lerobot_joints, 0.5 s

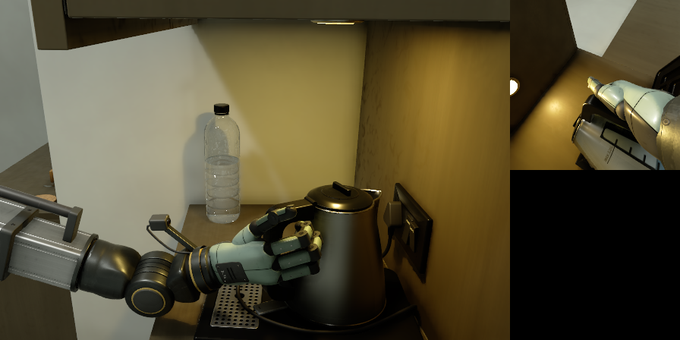R joints 91 71 69 69 9 40 86, 49 -718 173, 51 -80 33, -86 -49 15, 0, tips 64 95 79, 23 69 98, 5 70 104, -13 65 98. Torso joints 665. Camera -517 -638 441, 94 -2 -33, -2 -100 1
{"j1.pos": 90.8, "j2.pos": 70.6, "j3.pos": 69.3, "j4.pos": 69.3, "j5.pos": 8.8, "j6.pos": 40.5, "j7.pos": 86.1, "grip.pos": 0, "thumb_x.pos": 64.3, "thumb_y.pos": 95.4, "thumb_z.pos": 79.4, "index_x.pos": 22.8, "index_y.pos": 68.7, "index_z.pos": 98.3, "middle_x.pos": 4.7, "middle_y.pos": 69.6, "middle_z.pos": 103.6, "ring_x.pos": -12.9, "ring_y.pos": 65.1, "ring_z.pos": 97.8, "t1.pos": 665.3}

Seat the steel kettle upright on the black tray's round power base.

{"j1.pos": 95.1, "j2.pos": 71.0, "j3.pos": 74.0, "j4.pos": 74.0, "j5.pos": 2.6, "j6.pos": 39.6, "j7.pos": 92.2, "grip.pos": 0, "thumb_x.pos": 64.3, "thumb_y.pos": 95.4, "thumb_z.pos": 79.4, "index_x.pos": 22.8, "index_y.pos": 67.1, "index_z.pos": 97.4, "middle_x.pos": 4.9, "middle_y.pos": 70.5, "middle_z.pos": 103.8, "ring_x.pos": -13.0, "ring_y.pos": 65.2, "ring_z.pos": 98.9, "t1.pos": 665.2}
